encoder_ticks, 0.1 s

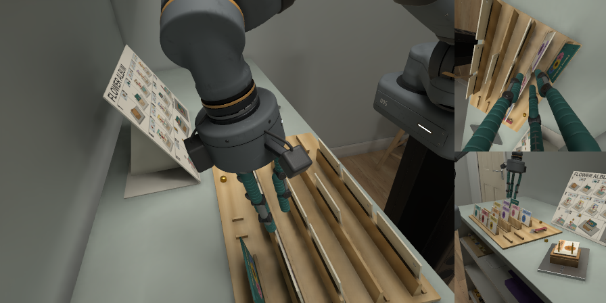R joints -60 48 44 68 -29 98 4, 517 221 124, -23 -3 -97, 36 93 -11, 33. Torso joints 748. Camera 606 514 461, -9 -81 -58, -98 17 -9
1369,2592,2553,2817,1723,3160,2089,33,748

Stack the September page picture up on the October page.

1384,2527,2599,2725,1728,3221,2190,31,747
